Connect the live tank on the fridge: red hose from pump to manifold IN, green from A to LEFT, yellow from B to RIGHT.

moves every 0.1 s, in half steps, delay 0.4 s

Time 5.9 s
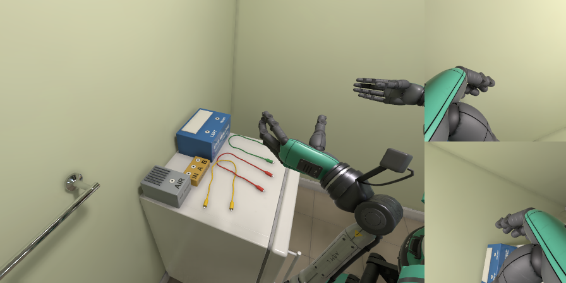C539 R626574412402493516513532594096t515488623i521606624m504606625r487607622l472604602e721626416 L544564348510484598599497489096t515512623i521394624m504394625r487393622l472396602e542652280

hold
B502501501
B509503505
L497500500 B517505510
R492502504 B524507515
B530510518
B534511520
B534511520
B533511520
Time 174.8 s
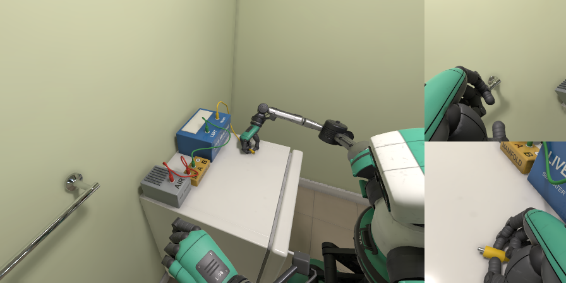C539 R546676444517591463409500459001t517534606i519557608m506543570r490541562l479539556e636646445 L487604298453577544555564447014t517473607i517433608m506457574r490459566l479461560e566628207

hold
R502498501
R500494500m500501498r499501498l500501499
R500488500502502501500
R497472500506502502500
R496452499512504502500m500501499r500501499l500501499
R491430498519508503500
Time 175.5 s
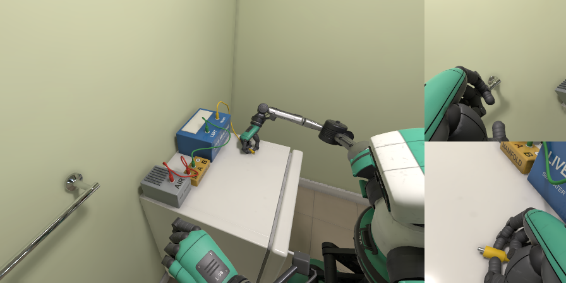C539 R546676444517591463409500459001t516535606i519557608m506544565r491541557l479540552e636646445 L487604298453577544555564447014t517473607i517433608m506457574r490459566l479461560e566628207

R488412498524510502500
R484400497529510503500
R480398493533512504500
R472406490536512504500
R465416486536512504500
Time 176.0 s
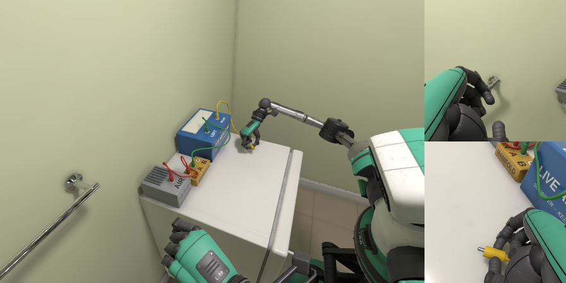C539 R545666444515594470408502462002t516535606i519557608m506545562r490543556l478542551e636643446 L487604298453577544555564447014t517473607i517433608m506457574r490459566l479461560e566628207

R457428483536512504500
R450434479536514504500
R447440476536514504500e442462483
R445442478536512504500e440460478
R445442478536512504500
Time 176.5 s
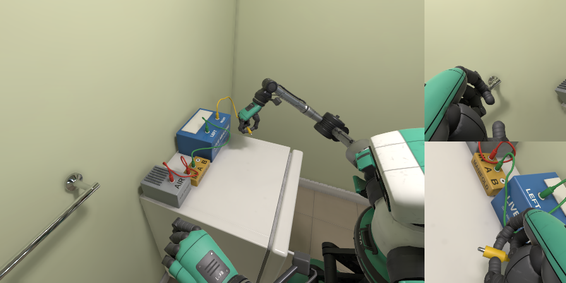C539 R540644444510599494404508473002t516535606i519557608m506545562r490543556l478542551e627636445 L487604298453577544555564447014t517473607i517433608m506457574r490459566l479461560e566628207

R444446477536512504500
R442452475537512505500
R438464474537512505500
R434482473537512505500
R428498471537512505500
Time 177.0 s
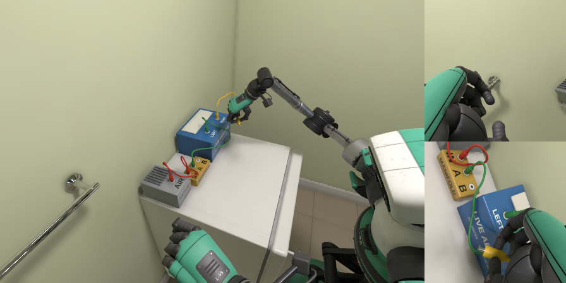C539 R525625439507596528401511489002t516535606i519557608m506545562r490543556l478542551e611627440 L487605298453577544555564447014t517473607i517433608m506457574r490459566l479461560e566628207

R422512471537512505500
R418522470536512504500
R418526470536512504500
R418526470536512504500
R424530473535512505500
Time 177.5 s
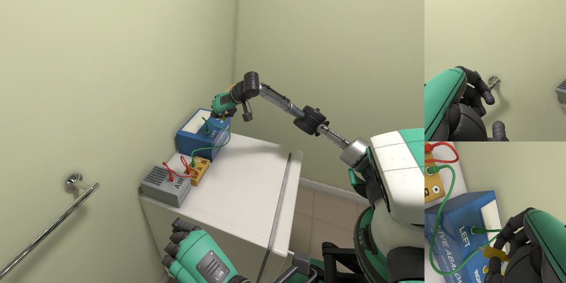C539 R510617434508584554400508503002t516535606i519557608m506545562r490543556l478542551e595619429 L487604298453577544555564447014t517473607i517433608m506457574r490459566l479461560e566628207

R430536475533510504500
R446548481526506503500
R460560485519504503500
R478576495510502501500e487530481
R491582498506500499500e497532503
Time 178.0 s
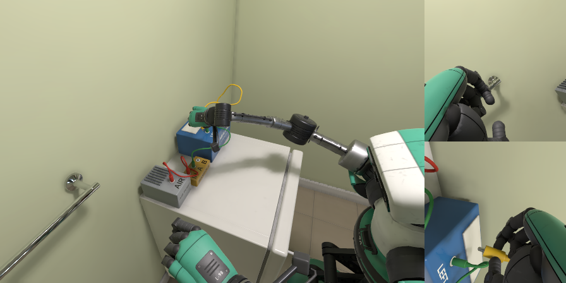C539 R487621427514562577402499518002t516535606i519557608m506545562r490543556l478542551e580618411 L487604298453577544555564447014t517473607i517433608m506457574r490459566l479461560e566628207

R500574500
R500564500
R500544500
R500528500
R500512500
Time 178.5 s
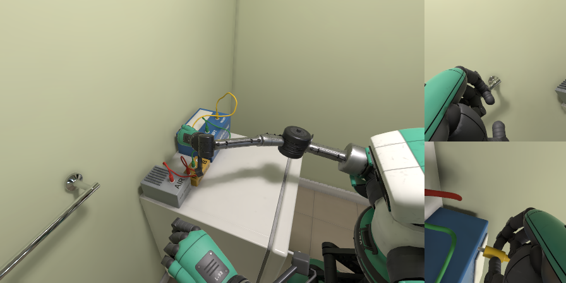C539 R478637424517550585403495522002t516535606i519557608m506545562r490543556l478542551e574624401 L487604298453577544555564447014t517473607i517433608m506457574r490459566l479461560e566628207

Rt505526482i506475481
hold
hold
hold
hold
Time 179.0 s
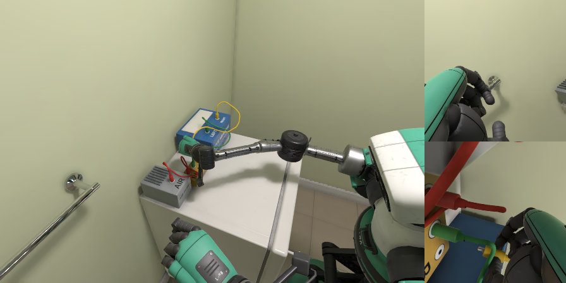C539 R478647424517550585403495522002t516535606i519557608m506545562r490543556l478542551e574630402 L487604298453577544555564447014t517473607i517433608m506457574r490459566l479461560e566628207

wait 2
R504508501503502503500
R506518502506502502500
R509530505507502504500
R512534505509500505500
R516534503507500504500
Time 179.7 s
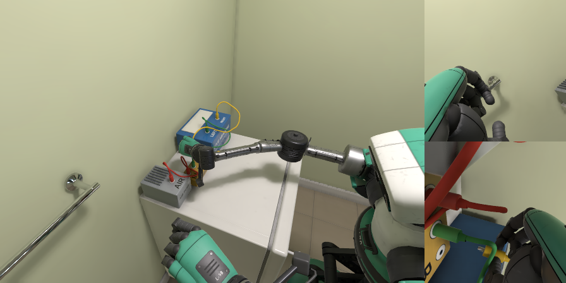C539 R478648424517550585403495522001t517535606i518557608m506545562r490543556l478542551e574630402 L487604298453577544555564447014t517473607i517433608m506457574r490459566l479461560e566628207

R518526500506502502500
R517520498
R511516496
hold
R501508496503498497500
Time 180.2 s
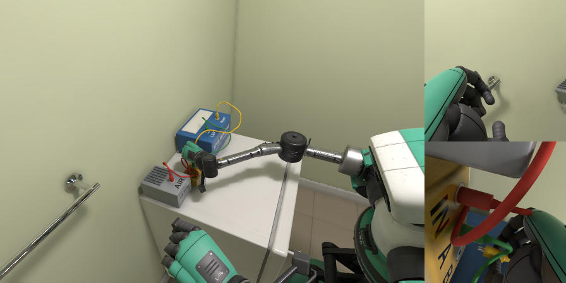C539 R480655425516546588403490523001t517535606i518557608m506545562r490543556l478542551e576634406 L487604298453577544555564447014t517473607i517433608m506457574r490459566l479461560e566628207

hold
hold
R497500497
R494494498
R498494496
R503496497
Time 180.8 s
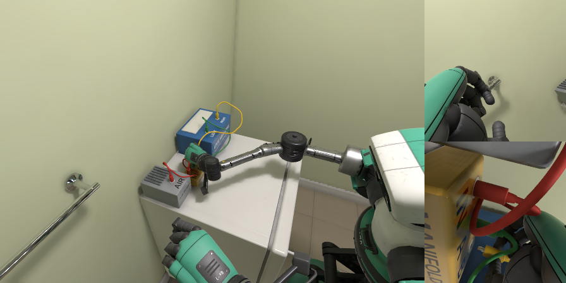C539 R483657425516546587404489524002t517535606i518557608m506546562r490543556l478542551e577635408 L487604298453577544555564447014t517473607i517433608m506457574r490459566l479461560e566628207

R504498498
hold
hold
hold
hold
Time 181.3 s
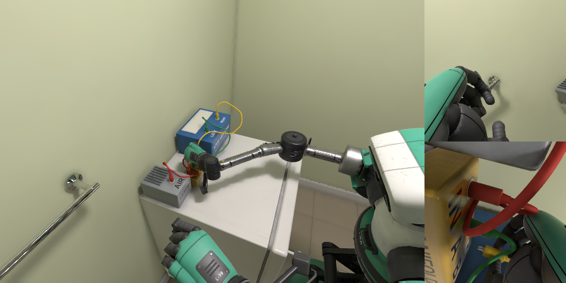C539 R482656425516545588403489524002t517535606i518557608m506546562r490543556l478542551e577635408 L487604298453577544555564447014t517473607i517433608m506457574r490459566l479461560e566628207

hold
R501502490
R498502483
R498506477
R498510477
R500514482
R499518489
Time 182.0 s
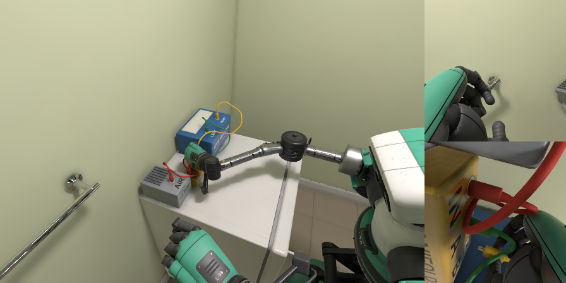C539 R483655424517545588403489524002t517535606i518557608m506546562r490543556l478542551e577635408 L487604298453577544555564447014t517473607i517433608m506457574r490459566l479461560e566628207

R498518499
R499516507
R500514513e505498509
R501510514
R501508508
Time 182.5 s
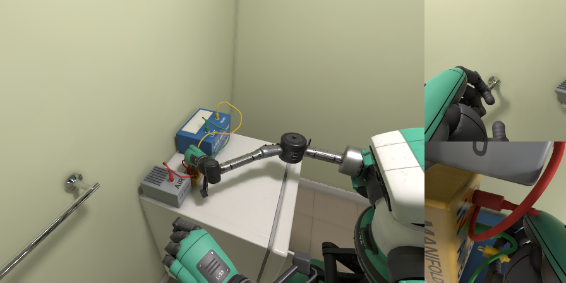C539 R483656421517546587404489524002t517535606i518557608m506546563r490543556l478542551e576635406 L487604298453577544555564447014t517473607i517433608m506457574r490459566l479461560e566628207

hold
hold
R500512500
R500516500
R500518500
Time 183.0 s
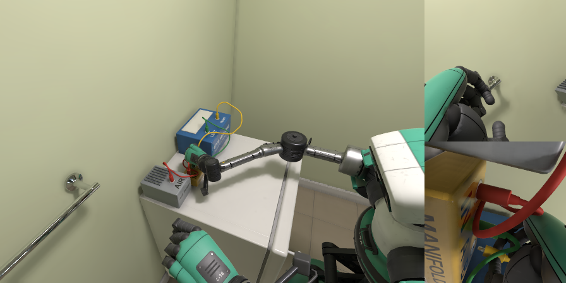C539 R483658424516546587403489524002t517535606i518557608m506546562r490543556l478542551e577635408 L487604298453577544555564447014t517473607i517433608m506457574r490459566l479461560e566628207

R500518500
hold
R500514497
R500512497
hold
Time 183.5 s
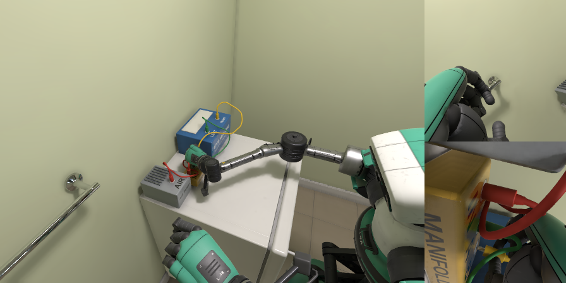C539 R483659425516546587403489524002t517535606i518557608m506546562r490543556l478542551e577636408 L487604298453576544555564447014t517473607i517433608m506457574r490459566l479461560e566628207

hold
R498514499
R497516497
R497522497
R495526496
R495526496
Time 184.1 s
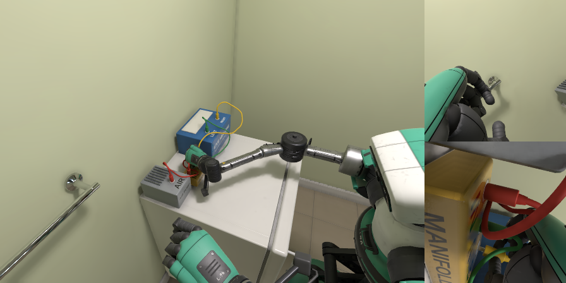C539 R483659425516547587403489524002t517535606i518557608m506546562r490543556l478542551e577636409 L487604298453576544555564447014t517473607i517433608m506457574r490459566l479461560e566628207

hold
hold
R497524495
R495528493
R495536493
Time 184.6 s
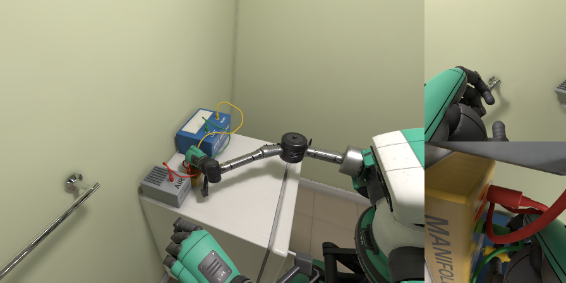C539 R483660425516547587404488524002t516535606i518557608m506546562r490543556l478542551e577636408 L488604298453576544555565447014t517473607i517433608m506457574r490459566l479461560e566628207

R495540493
R495540493
hold
hold
hold
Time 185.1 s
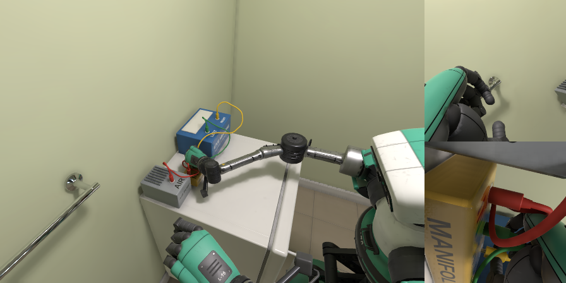C539 R482661424516547587404488524002t514535606i518558608m506546562r490543556l478542551e577637407 L488604298453576545555565447014t517473607i517433608m506457574r490459566l479461560e566628207

hold
hold
hold
hold
R496536492
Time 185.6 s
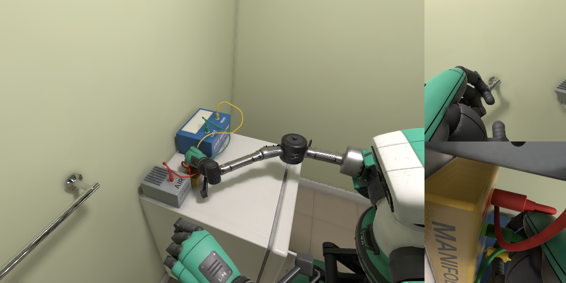C539 R482661424516547587404487524001t512536605i518558608m506546562r490543556l478542551e577637407 L488604298453576545555565447014t517473607i517433608m506457574r490459566l479461560e566628207

R498538490
R498540490
R496540492
hold
hold
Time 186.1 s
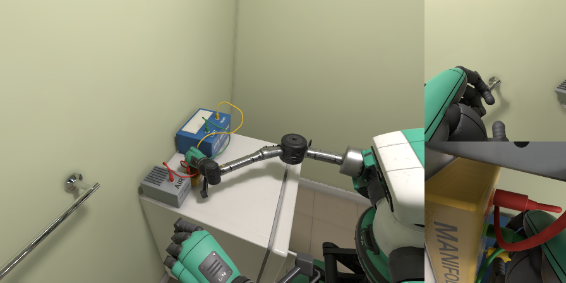C539 R482661424516546587404488524001t512536605i518558608m506546562r490543556l478542551e577637407 L488604298453576545555565447014t517473607i517433608m506457574r490459566l479461560e566628207

R496538492505492494500
R496540492508486494500
R496542492509484492500
R496542492509484492500
hold
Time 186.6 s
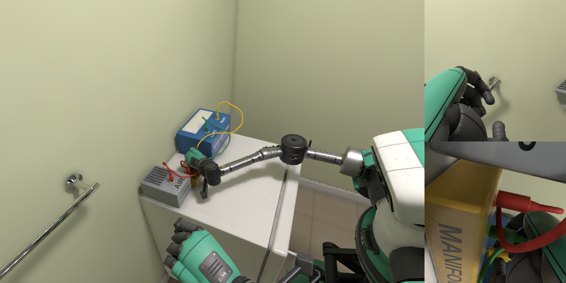C539 R482662424516546587404488524001t511537605i518558608m506546562r490543556l478542551e576638407 L488604298453576545555565447014t517473607i517433608m506457574r490459566l479461560e566628207

R498542493
hold
hold
R498540493501496498500
R498540493499496504500
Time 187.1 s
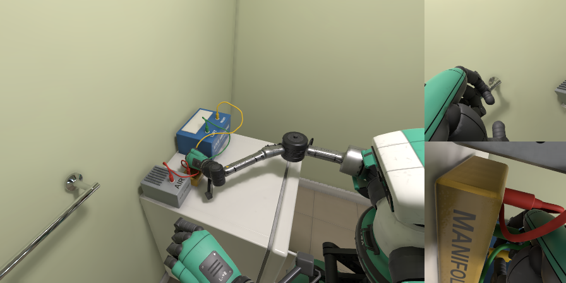C539 R482662424507542590402487514001t510537605i518558608m506547562r490543556l478542551e579638411 L488604298453576545555565447014t517473607i517433608m506457574r490459566l479461560e566628207

R498542493498498509500
R498542493498500509500
R496542492498500506500
R496542492498498506500
hold
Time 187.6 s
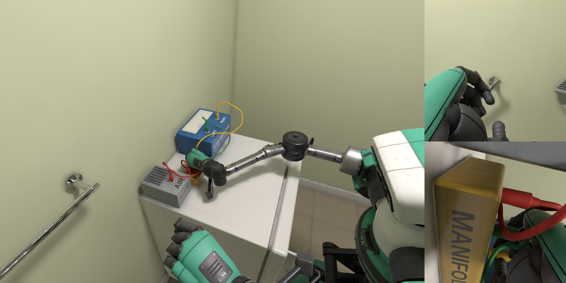C539 R482662424504545589402483513000t509537604i518558608m506547562r490543556l478542551e580639413 L488604298453576545555565447014t517473607i517433608m506457574r490459566l479461560e566628207

R497540495
hold
hold
R498518496499500489500
R498506496498500483500
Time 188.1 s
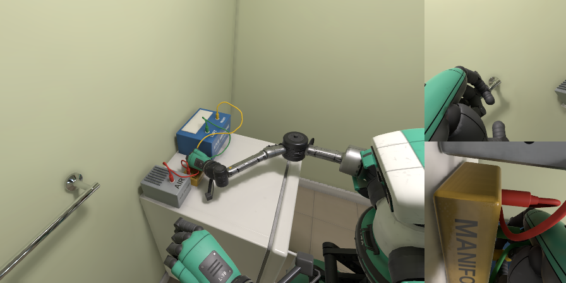C539 R482664423501548588404475515000t508537604i518558608m506546562r490543556l478542551e581640414 L488604298453576544555565447014t517473607i517433608m506457574r490459566l479461560e566628207

R500498497500498482500
R500492497500498484500e495482496
R500492497
hold
hold
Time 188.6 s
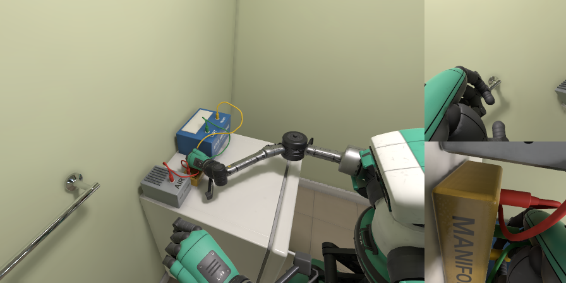C539 R482663423504548587403481515000t510537605i518558608m506546562r490543555l478542551e581639414 L487604298453577544555564447014t517473607i517433608m506457574r490459566l479461560e566628207

hold
R501498498
hold
hold
hold
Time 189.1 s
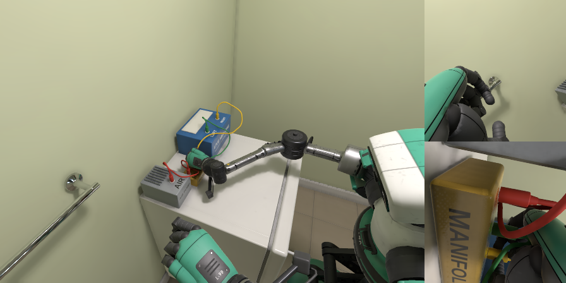C539 R482663424506548588402486514001t512536606i519558608m506545563r490543555l478542551e580637414 L487604298453576544555564447014t517473607i517433608m506457574r490459566l479461560e566628207

Rt508524484i506475482m500499501r500500501
R500498497t506514492i503485490m500499504r500498502l501499503
Rt505500499i500501497m500498507r500498506l501498507
Rt504491501i499510499m500500506r500498509l500498505
Rt504490501i498511499m500500507
R498502499t503490501m500500506l500500502
Rt502493500i499502500m500500505r500500502
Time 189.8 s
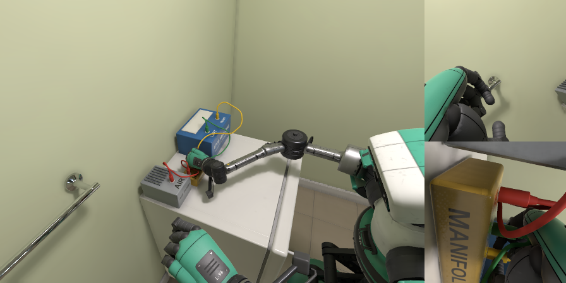C539 R482663423506548588402486514001t513535606i519558609m506544565r490541557l479541552e580637414 L487604298453577544555564447014t517473607i517433608m506457574r490459566l479461560e566628207

Rm500500503
Rl500500502
R503504500
R502504501t501498501
R502504501t501499501
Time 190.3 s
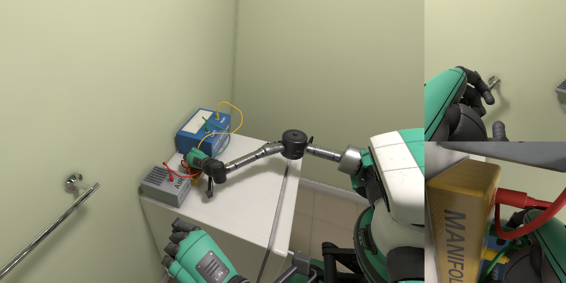C539 R482662423506548588402486514016t518525606i517568607m506543575r490540566l478539558e580637414 L487604298453577544555564447014t517473607i517433608m506457574r490459566l479461560e566628207

hold
R502498501t500499501m499501500
R502490501
R500478500t500499501
R499464494m500501499
R499448489t500501499m500500499
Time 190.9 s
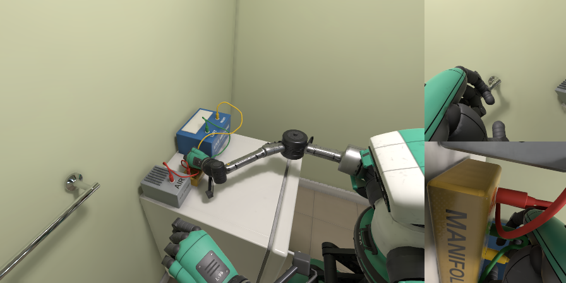C539 R482662423506548588402486514016t518525606i517568607m506543575r490540566l478539560e580637414 L487604298453577544555564447014t517473607i517433608m506457574r490459566l479461560e566628207

R500436482497500500500t500502499
R505430475
R510424469495496503500
R519420464491494505500e508462509
R528418463486492507500
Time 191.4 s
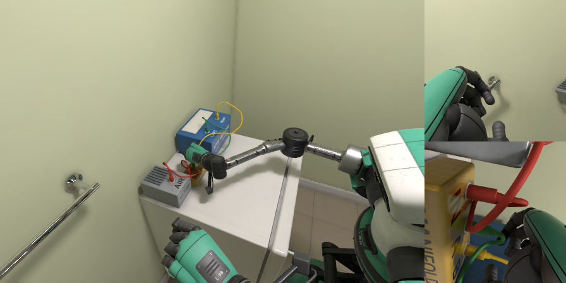C539 R482653422506548588402486514016t518525607i517568607m506544574r490540566l478539560e580634413 L487604298453577544555564447014t517473607i517433608m506457574r490459566l479461560e566628207

R541422464482490509500
R551430467478488510500
R561440470476486514500
R569448474474484515500
R573452475473482514500e549498551
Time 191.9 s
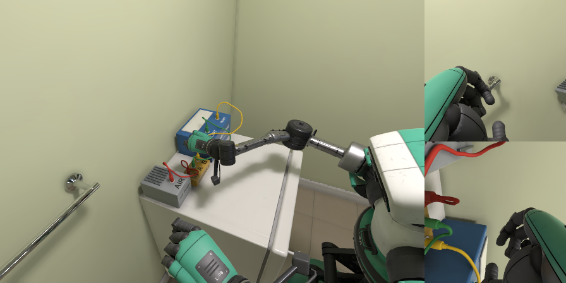C539 R487633413499555583402483510015t518526606i517568607m506544574r490540566l478539560e581626415 L487604298453577544555564447014t517473607i517433608m506457574r490459566l479461560e566628207

R573456478473484514500e550498547
R566462480474486512500e545500537
R553468484480488509500
R537480490485492506500
R521492494490496502500
